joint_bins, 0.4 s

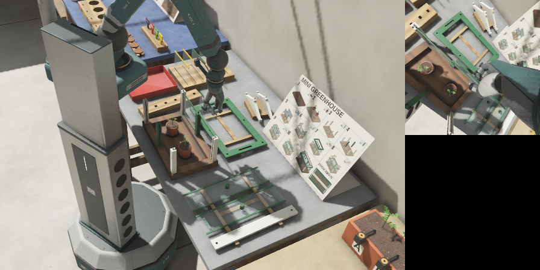R joints 73 26 123 31 -47, 149 -348 222, -54 28 -79, 71 -35 -61, 0, tips 21 62 113, 23 67 93, 5 69 98. Torso joints 768. Base. Camera -870 -1009 1233, 62 40 -68, 58 -82 5

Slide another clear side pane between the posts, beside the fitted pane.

128 132 128 125 128 0 128 128 128 128 128 128 128 128 128 128 128 128 128
